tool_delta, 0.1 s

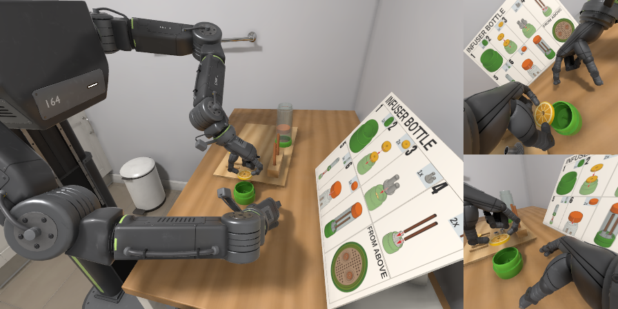R 22 434 398, -29 70 66, 92 0 40, 81, tips 13 -8 104, 20 86 105, 5 86 105, -8 34 55, -18 33 50. L 5 397 495, -1 100 0, -97 -1 25, 22, tips 13 -15 91, 14 -63 92, 5 -38 53, -9 -36 47, -18 -35 43. Base. Camera 471, -5 55 83, 100 8 0

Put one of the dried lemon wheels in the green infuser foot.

R500500500t500500500i500500500m500500500r500500500l500500500 L515498519500500501486t501495498i501506498m500500500r500500500l500500501 B500500500
